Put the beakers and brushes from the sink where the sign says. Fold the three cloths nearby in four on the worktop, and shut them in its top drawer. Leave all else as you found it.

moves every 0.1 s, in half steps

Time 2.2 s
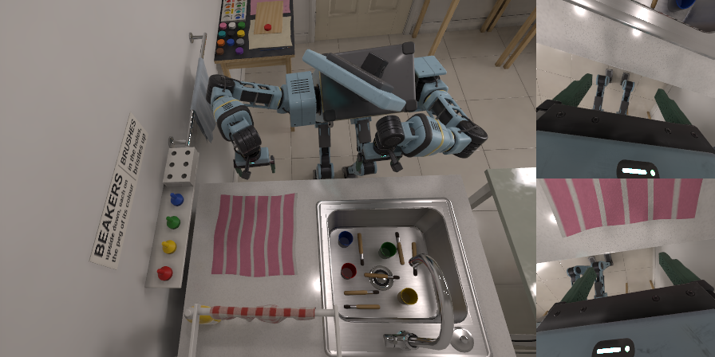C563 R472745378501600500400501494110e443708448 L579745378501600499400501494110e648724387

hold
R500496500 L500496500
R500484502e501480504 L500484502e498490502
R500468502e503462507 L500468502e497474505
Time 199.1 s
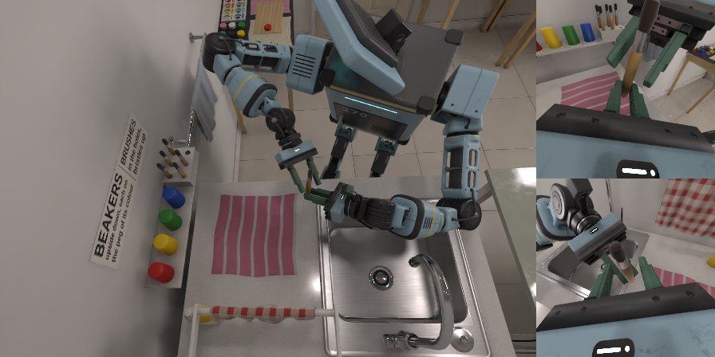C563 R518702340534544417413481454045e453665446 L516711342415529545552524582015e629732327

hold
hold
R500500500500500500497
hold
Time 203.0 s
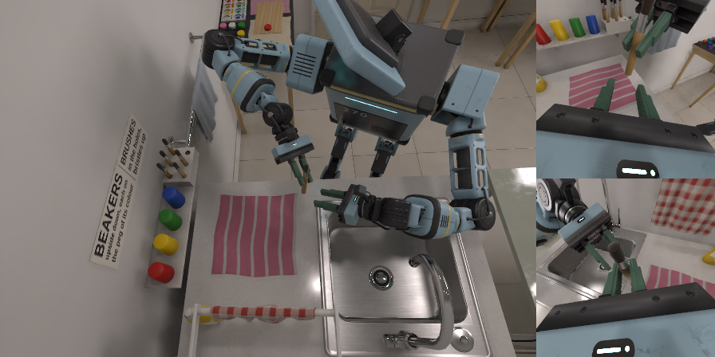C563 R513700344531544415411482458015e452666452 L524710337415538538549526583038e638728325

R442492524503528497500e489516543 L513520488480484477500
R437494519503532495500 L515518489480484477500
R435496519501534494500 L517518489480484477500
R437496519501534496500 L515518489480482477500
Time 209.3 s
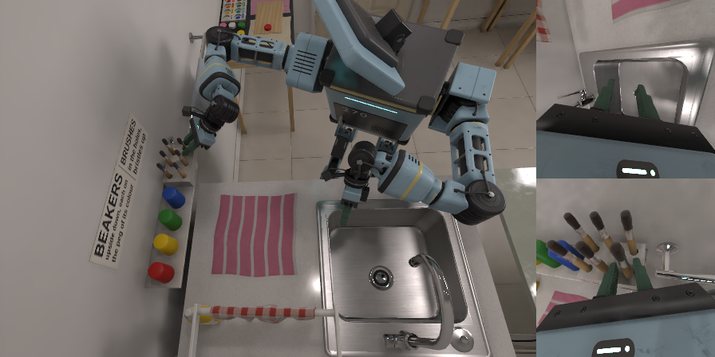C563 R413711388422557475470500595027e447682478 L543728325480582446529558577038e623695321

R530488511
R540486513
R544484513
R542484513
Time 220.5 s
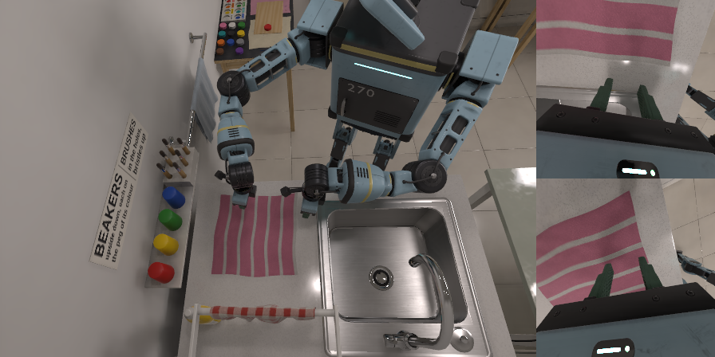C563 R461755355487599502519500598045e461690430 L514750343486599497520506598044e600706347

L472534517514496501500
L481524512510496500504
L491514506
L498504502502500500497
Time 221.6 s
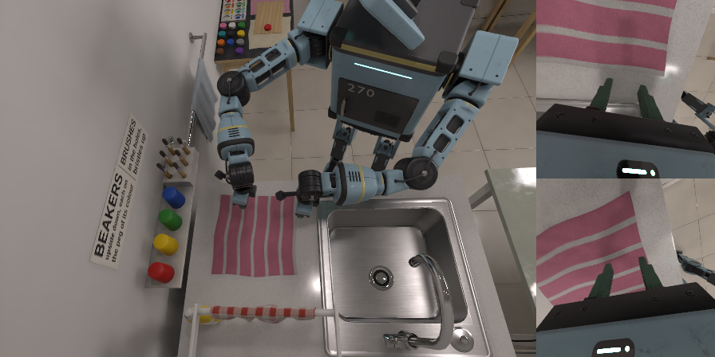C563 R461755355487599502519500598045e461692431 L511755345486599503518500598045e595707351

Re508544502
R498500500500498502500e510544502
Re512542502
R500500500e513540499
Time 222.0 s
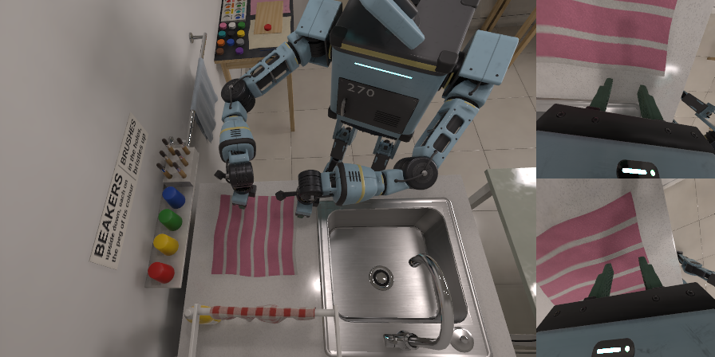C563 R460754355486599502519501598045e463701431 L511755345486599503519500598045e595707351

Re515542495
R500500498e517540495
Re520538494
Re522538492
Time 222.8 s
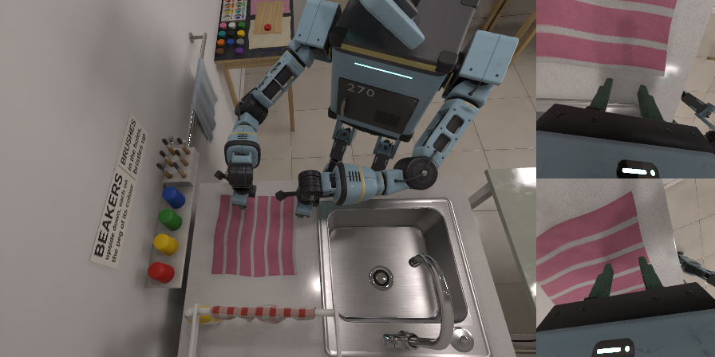C563 R460755355487599502519500598045e472718429 L511755345486599503519500598045e595708351

Re513514495
hold
hold
hold
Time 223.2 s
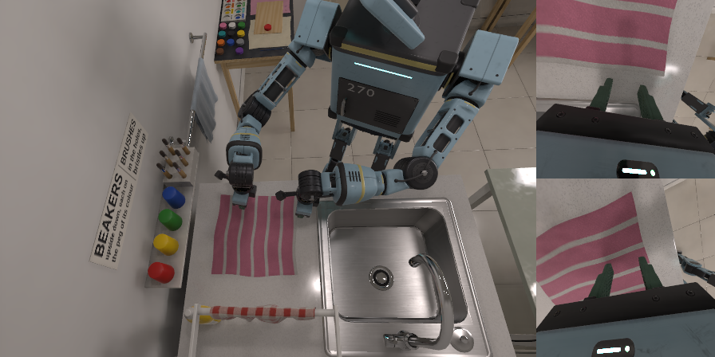C563 R460755355486599502519500598045e474720428 L511755345486599503519500598045e595707351

B505497504
B513494508
B515493510
B509495506
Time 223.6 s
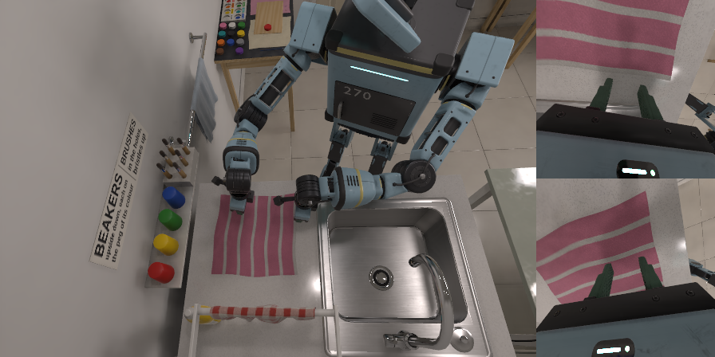C563 R458755350486599502517501598045e470720423 L509755341486599502517500599045e593707348

hold
B500500500
B501500501
B503499502
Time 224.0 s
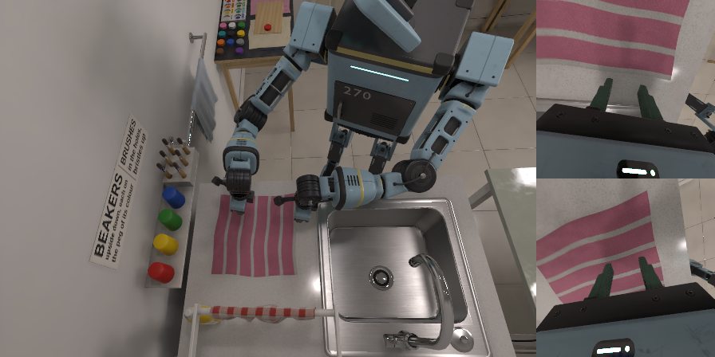C563 R459754349486599501517501599045e469720422 L509754341486599502516500599045e593707348

B504498502
B505498503
B505497503
B506497504
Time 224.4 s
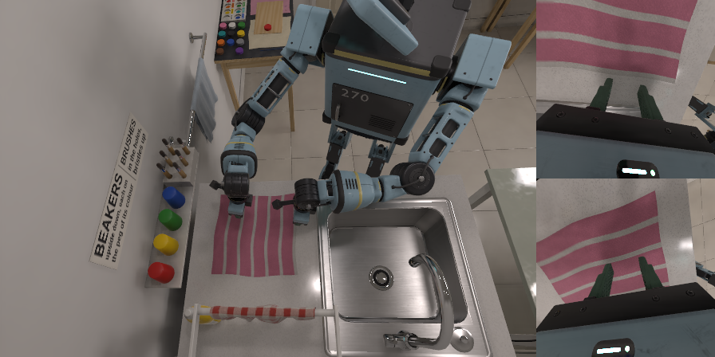C563 R457754346486599502516501599045e468720420 L508755338486599502515500599045e592707347

B507497504
B507496505
B508496505
B508496506
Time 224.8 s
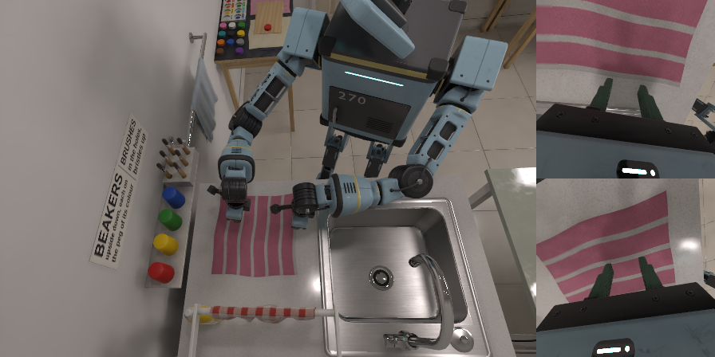C563 R456755342486599502515500599045e465720416 L506755335486599502514500599045e590707345

B508496506
B509495506
B510495506
B510495506
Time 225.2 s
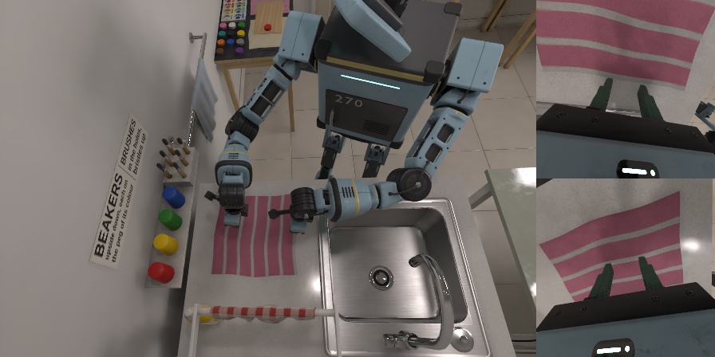C563 R454755337486599501513501599045e462720411 L504755330486599502512500599045e589707342

B509495506
B509495506
B510496506
B510496507
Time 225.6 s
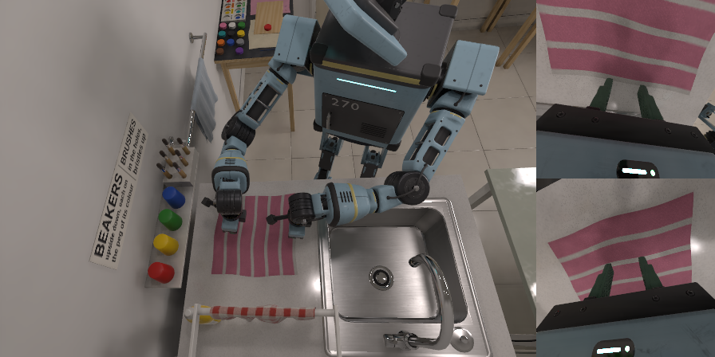C563 R452755332486599501511501599045e459720406 L503755326486599502510500599045e587707339

B509495507
B509495506
B509495505
B509496505
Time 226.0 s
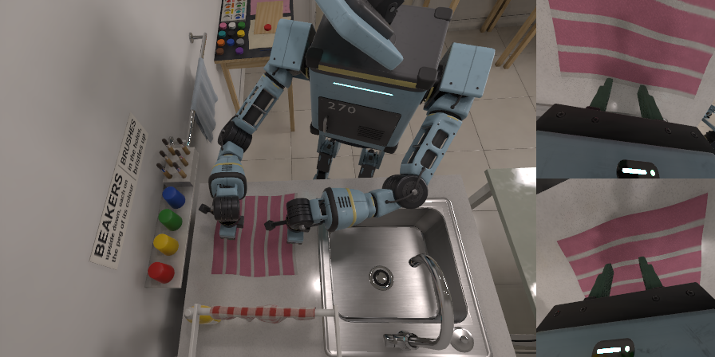C563 R451755327486599501509501600045e456720401 L502755323486599501509500600045e585707337

B508496506
B507496505
B507497505
B507497504
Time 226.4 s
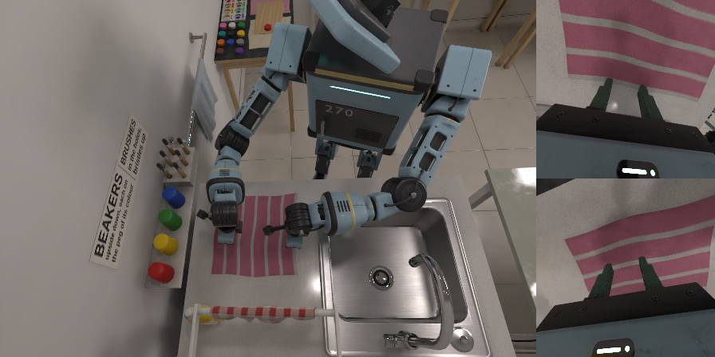C563 R449755322486599500507501600045e454720397 L500755319486599501507500600045e584707335

B506497504
B505497503
B504498503
B503498502
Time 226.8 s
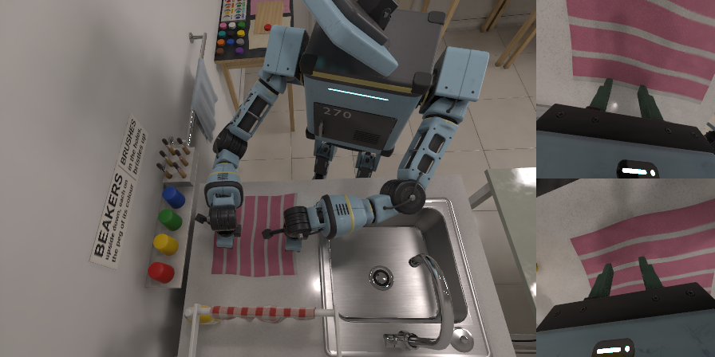C563 R448755320486599500506501600045e452720394 L500755316486599501506500600045e583707333

B503499502
hold
B501500501
hold
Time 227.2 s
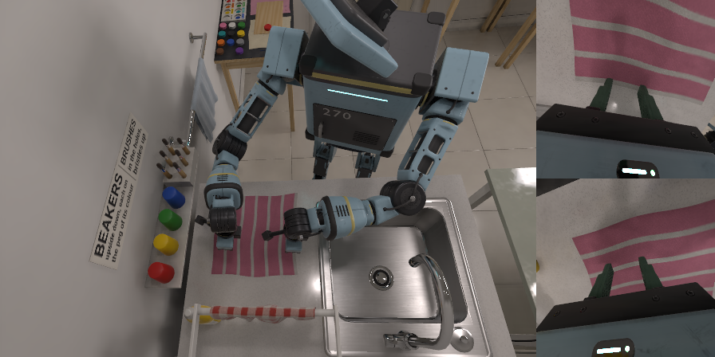C563 R448755319486599500506500600045e452720393 L500755315486599501506500600045e583707332

hold
hold
hold
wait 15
R500502500 L500502500
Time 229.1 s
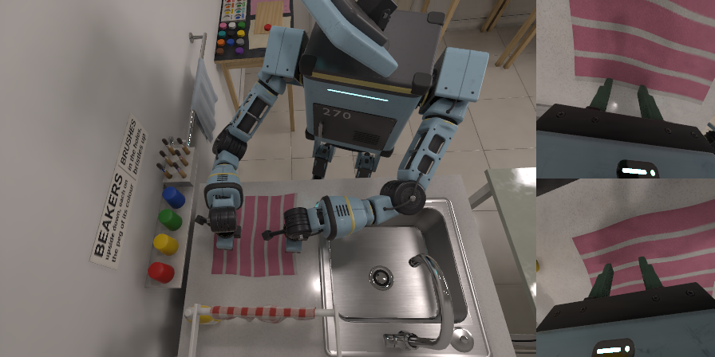C563 R449755319486599500506501600045e452720393 L500755315486599501505500600045e583707332

R502518500502500498500e516532493 L502518502502500498500e495534505
R502538502e532570486 L501536504e492574507
R502544502e517578487 L501544504502500498500e491594504
R498514498e490542492 L499516496498500502500e491572502
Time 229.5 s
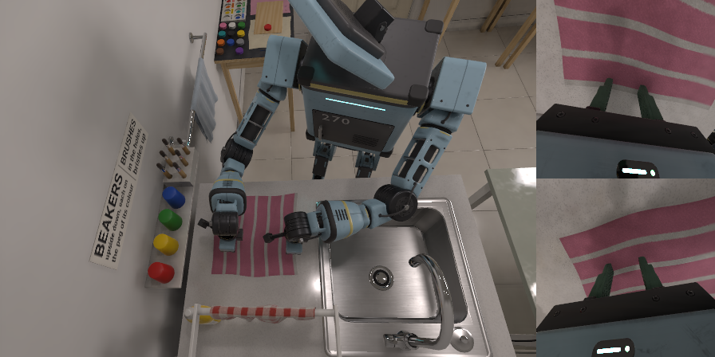C563 R449762319487599502506499600045e456731391 L500762316486599503506498600045e581720334

R497486495495500503500e482504496 L497490493e490536508
R498484498 L498486498496500501500
hold
hold
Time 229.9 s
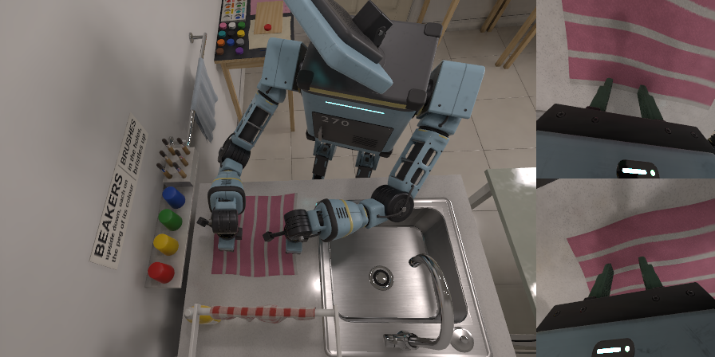C563 R448760319486599500506501600045e453731391 L500760316485599500506500600045e580725335

hold
R498504491 L498502489
R494504482500498500500 L495502476500498500500
R490506471 L489504463
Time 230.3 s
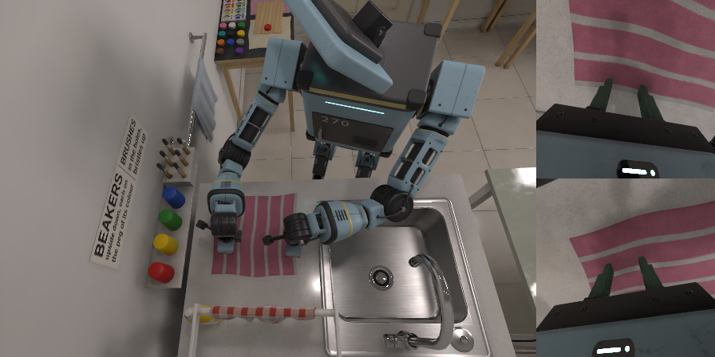C563 R448760317486599500506501600045e454731389 L499760313486599500505500600045e579723334

R487510465502498500500 L488506452502496498500
R486510460 L486506448
R484508460500496500500 L486506450500496500500
R484508462 L488504461
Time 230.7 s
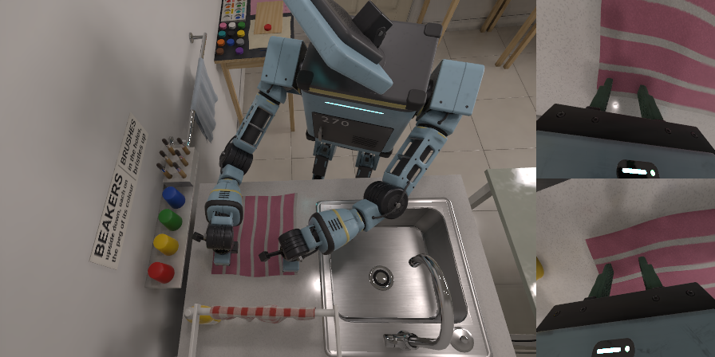C563 R445763308486599501503499600045e457725383 L496762301486599501502499600045e573716335

R486508462 L494502472
R489506467500498500500 L497502483
R493504476 L499502494
R496502489
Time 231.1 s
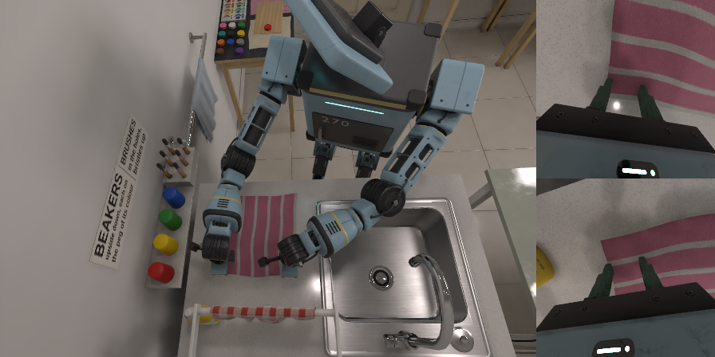C563 R443764301486599501502499600045e460720377 L496762298486599501502499600045e571712335

hold
R498500500
hold
hold
R502502500 L500502500
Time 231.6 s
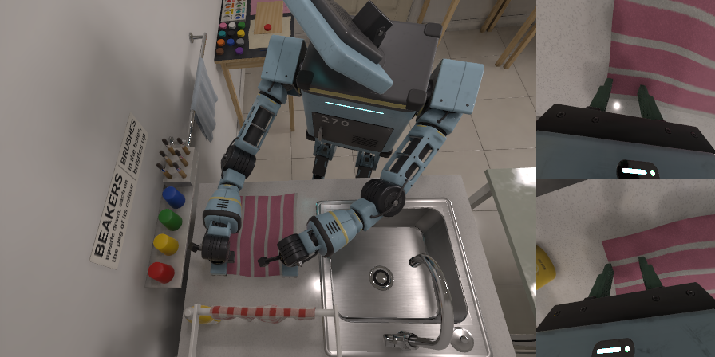C563 R443764301486599501502499600045e460719376 L496762298486599501502500600045e571713335

R502506500 L500504500500498500500
R500508500 L500506502
R500508502498498500500 L500508502
R500510502 L500510500
